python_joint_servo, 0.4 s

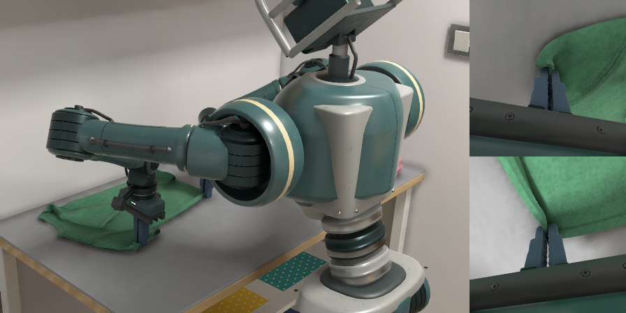R joints 86 31 -112 81 -92 64 -38, 523 -171 794, 5 0 -100, 100 0 5, 5. L joints 91 30 -119 100 82 -61 -17, 442 127 794, 5 0 -100, 100 0 5, 3. Torso joints 376. Base. Camera -604 983 1545, 62 -69 -37, -74 -67 4
right.servo_j([1.498, 0.537, -1.949, 1.412, -1.608, 1.117, -0.668])
right.gripper.move(0.005)
left.servo_j([1.587, 0.523, -2.082, 1.746, 1.434, -1.058, -0.304])
left.gripper.move(0.003)
torso.move(0.376)
base.move(0.000, 0.000, 0.000)

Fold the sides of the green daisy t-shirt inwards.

right.servo_j([1.513, 0.562, -1.949, 1.462, -1.581, 1.157, -0.659])
right.gripper.move(0.006)
left.servo_j([1.603, 0.545, -2.083, 1.787, 1.486, -1.078, -0.314])
left.gripper.move(0.000)
torso.move(0.381)
